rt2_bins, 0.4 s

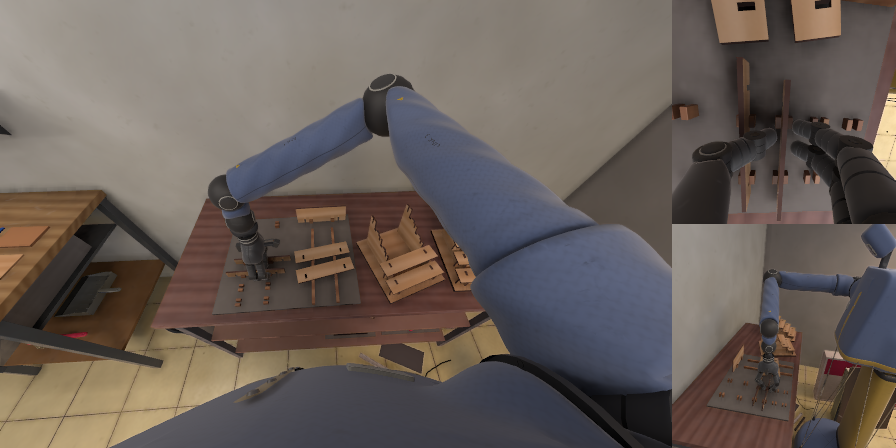R 530 240 45, -7 0 -100, -100 -2 7, 18, tips 0 -21 176, 15 20 178, -15 20 178. Camera 133 -5 788, 62 -3 -78, -5 -100 0

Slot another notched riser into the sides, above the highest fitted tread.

0 128 128 126 128 128 128 243 128 132 128 128 124 128 128 124 128
